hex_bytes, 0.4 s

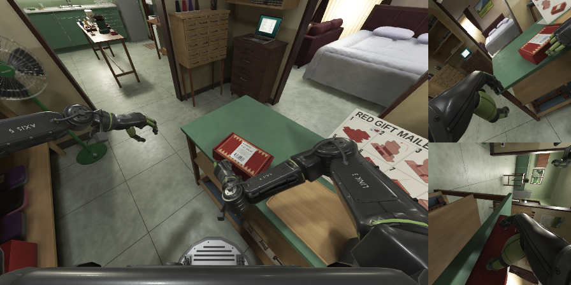R 71 566 325, 48 64 60, -78 1 62, 90, tips 15 -6 124, 24 99 125, 6 99 125, -10 40 66, -21 39 60. L -272 429 414, 19 97 17, -74 25 -63, 40, tips 15 -19 124, 24 -74 125, 6 -75 126, -10 -40 66, -22 -39 59. Base. Head 0 49. Camera 1404, 0 75 66, 100 0 0

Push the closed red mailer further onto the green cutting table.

6687C89E08747F687D10480080080080080080080080080080080080080080080080080080080080080093A800800800800800800800800800800800800800800800800800800800800
